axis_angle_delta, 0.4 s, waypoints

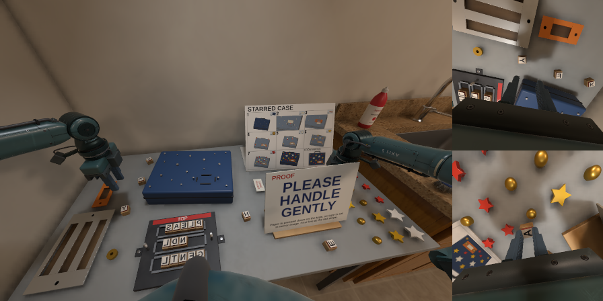R 470 -506 43, 0 0 -100, -93 38 0, 20. L 510 285 144, 0 -1 -100, 100 -1 0, 35. Base. Camera 114 -14 550, 77 -12 -62, -16 -99 0

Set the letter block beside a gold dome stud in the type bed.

right position: 3.6 5.8 5.4; gripper: 0.0
left position: 0.0 0.0 0.0
base: 0.0 0.0 0.0
